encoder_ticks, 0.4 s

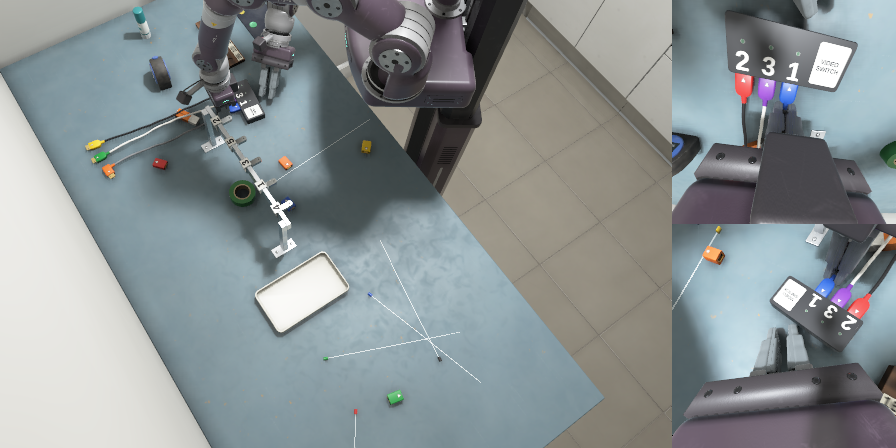R joints -16 36 79 69 126 42 -4, 336 15 25, 19 62 -76, 96 -30 -1, 14. L joints -17 56 33 74 0 16 -136, 446 71 18, 0 0 -100, -45 89 0, 6. Torso joints 865. Base. Camera 239 924 1292, -5 -39 -92, -100 2 5
1867,2457,2947,2828,3483,2527,2003,14,1855,2690,2427,2887,2049,2234,499,6,865,0,0,2048

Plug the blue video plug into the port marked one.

1866,2457,2947,2827,3485,2527,2003,14,1854,2691,2426,2886,2048,2235,501,21,865,0,0,2048
